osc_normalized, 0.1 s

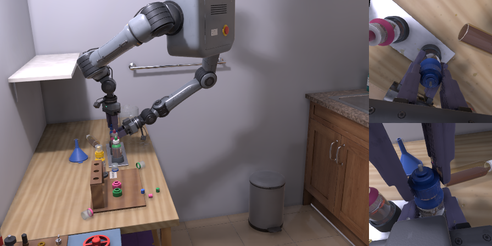R 470 100 63, 53 76 -37, 82 -57 0, 41. L 468 98 118, 0 0 -100, 97 -25 0, 34. Base. Camera -843 1400 717, 53 -79 -31, -84 -55 -3

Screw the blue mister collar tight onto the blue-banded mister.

[0.000, 0.000, 0.000, 0.000, 0.000, 0.000, 0.34, 0.000, 0.000, 0.000, 0.000, -0.003, -0.004, 0.47, 0.000, 0.000, 0.000]
